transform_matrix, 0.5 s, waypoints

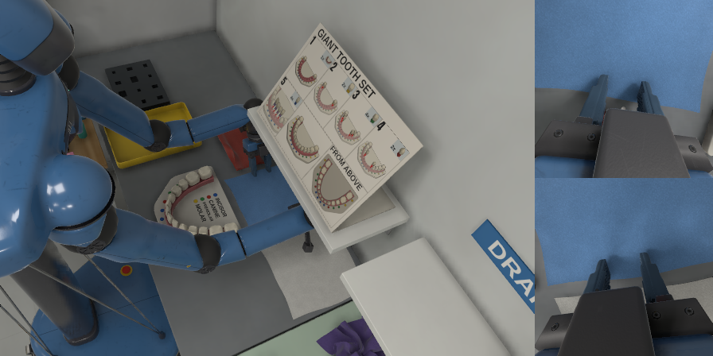R 617 -118 23, -1 42 -91, 100 4 0, 43. L 610 102 23, 1 -42 -91, -100 -3 0, 43. Base. Camera 163 -695 1252, 30 50 -81, 92 -38 10
right matrix: -0.034 0.999 -0.014 0.617 0.905 0.037 0.425 -0.118 0.425 0.002 -0.905 0.023; gripper: 0.043
left matrix: 0.031 -0.999 0.015 0.610 -0.905 -0.035 -0.423 0.102 0.423 0.000 -0.906 0.023; gripper: 0.043
base: 0.000 0.000 0.000

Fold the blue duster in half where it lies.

right matrix: -0.034 0.999 -0.012 0.617 0.905 0.036 0.424 -0.118 0.425 0.004 -0.905 0.016
left matrix: 0.031 -0.999 0.016 0.611 -0.906 -0.035 -0.423 0.101 0.423 -0.001 -0.906 0.016
